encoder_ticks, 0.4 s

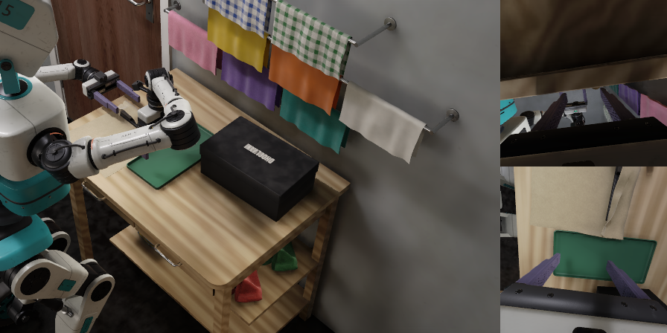R joints 114 40 -113 110 105 -78 -25, 425 -169 79, 0 -1 -100, 100 -1 0, 115. L joints 37 37 -44 66 144 -76 80, 501 99 47, -1 -100 0, 100 -1 0, 82. Torso joints 279. Base. Camera -542 -1353 1480, 55 46 -70, 69 -72 7
3342,2501,766,3296,3240,1161,1767,115,2470,2474,1550,2801,3682,1189,2962,82,279,0,0,2048

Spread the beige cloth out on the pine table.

3342,2501,766,3297,3240,1161,1767,115,2466,2461,1548,2779,3677,1182,2945,79,279,0,0,2048
